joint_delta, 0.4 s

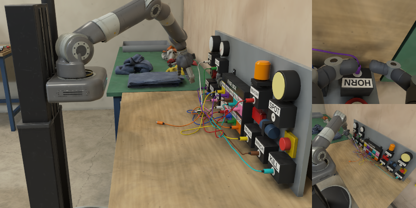R joints -32 62 29 66 -60 53 -38, 612 553 99, 29 14 -95, -14 98 10, 17, tips 0 -21 158, 30 125 157, 0 18 160, -30 124 158. Torso joints 797. Base. Camera 290 -1255 573, 6 95 -32, 100 -7 -1

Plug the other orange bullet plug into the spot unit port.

R498410502583501549610500t500500500i500499500m500500500r500501499 B500500500
